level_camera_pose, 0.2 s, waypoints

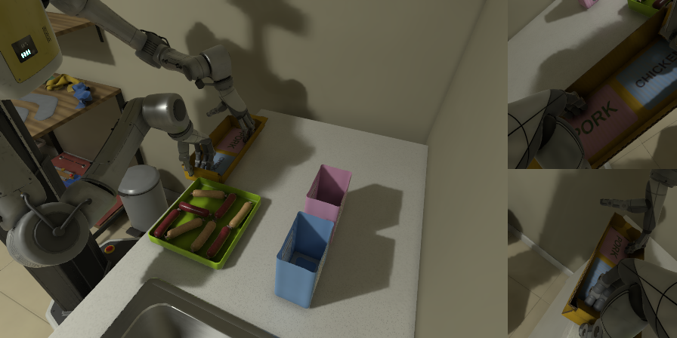R -179 566 679, -3 98 -22, 44 21 87, 25, tips 16 32 133, 24 72 135, 7 75 134, -12 78 131. L -103 570 904, -33 93 17, -84 -37 40, 104, tips 6 29 125, 25 -130 124, 6 -130 124, -11 -131 120. Base. Camera 607, -1 64 77, 100 1 0
R455641420497598478544521587025t500500500i500500500m500500500r500500500 L474643476467593517416463540104t500500500i500500500m500500500r500500500 B500500500

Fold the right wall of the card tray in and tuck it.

R455643419509597479541516590021t500502499i500499500m500497500r500499500 L473645477460590519419456539104m501507505
